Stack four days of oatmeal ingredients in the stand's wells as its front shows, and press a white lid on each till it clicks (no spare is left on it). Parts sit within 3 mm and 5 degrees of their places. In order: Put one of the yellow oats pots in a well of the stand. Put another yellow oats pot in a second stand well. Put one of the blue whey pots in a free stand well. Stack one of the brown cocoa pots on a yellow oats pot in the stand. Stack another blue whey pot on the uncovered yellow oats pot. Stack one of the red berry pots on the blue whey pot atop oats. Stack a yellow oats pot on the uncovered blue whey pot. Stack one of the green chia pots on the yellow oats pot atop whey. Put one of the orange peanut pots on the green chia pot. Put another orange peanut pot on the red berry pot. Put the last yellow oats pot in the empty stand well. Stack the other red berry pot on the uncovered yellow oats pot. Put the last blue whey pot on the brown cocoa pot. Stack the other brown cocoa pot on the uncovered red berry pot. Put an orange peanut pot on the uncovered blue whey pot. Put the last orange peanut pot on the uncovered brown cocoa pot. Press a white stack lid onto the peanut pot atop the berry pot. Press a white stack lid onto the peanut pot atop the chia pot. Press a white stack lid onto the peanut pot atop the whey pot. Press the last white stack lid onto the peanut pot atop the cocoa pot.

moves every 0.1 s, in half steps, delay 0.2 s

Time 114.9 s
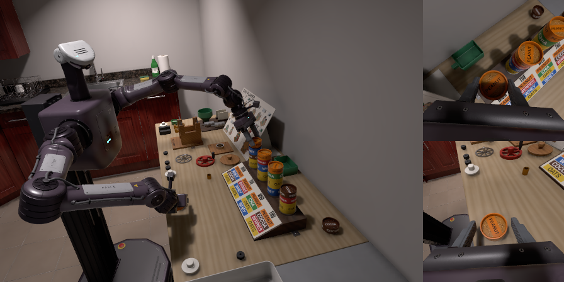C527 R454678465501564577600500498070e392598376 L540641514543587474448500414055e443579567

L496500502
hold
R499498502500500500480 L497498503500500500516
hold
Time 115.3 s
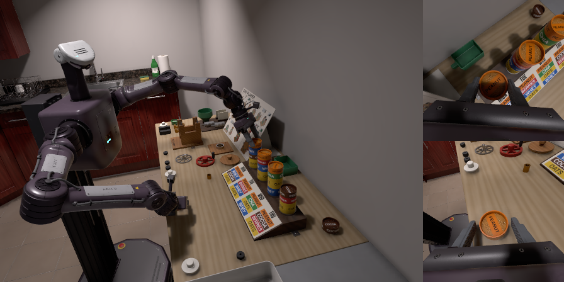C527 R453680465502564577600500498070e393599377 L540642514543587474448500414055e443579567

hold
L495498503
hold
hold
